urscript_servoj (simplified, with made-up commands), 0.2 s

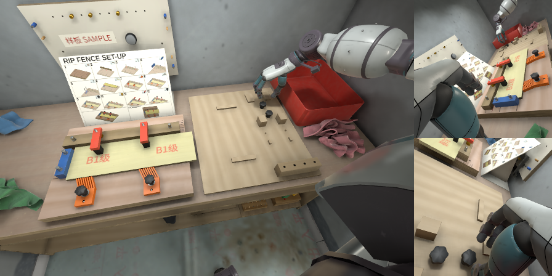R joints 75 80 -77 82 125 -56 -73, 606 -593 94, 0 1 -100, 54 84 0, 40, tips 22 28 153, 33 88 155, 9 89 154. L joints 84 77 -74 78 144 -74 -87, 635 511 241, 9 -33 -94, -22 91 -35, 119, tips 21 14 152, 30 -130 154, 6 -130 154. Torso joints 529. Base. Head -27 54. Camera 142 -34 655, 53 -27 -81, -46 -89 0
right: servoj([1.3100, 1.3970, -1.3390, 1.4242, 2.1756, -0.9798, -1.2677])
right: rq_move(168)
right: set_thumb([0.022, 0.028, 0.153])
right: set_index([0.033, 0.088, 0.155])
right: set_middle([0.009, 0.089, 0.154])
left: servoj([1.4690, 1.3405, -1.2965, 1.3701, 2.5118, -1.2932, -1.5216])
left: rq_move(0)
left: set_thumb([0.021, 0.014, 0.152])
left: set_index([0.030, -0.130, 0.154])
left: set_middle([0.006, -0.130, 0.154])
set_torso([0.529])
set_base([0.000, 0.000, 0.0000])
set_head([-0.4781, 0.9373])

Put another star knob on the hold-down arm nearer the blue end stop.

right: servoj([1.3025, 1.3971, -1.3393, 1.4147, 2.1711, -0.9669, -1.2621])
right: set_thumb([0.022, 0.027, 0.153])
set_head([-0.4770, 0.9374])
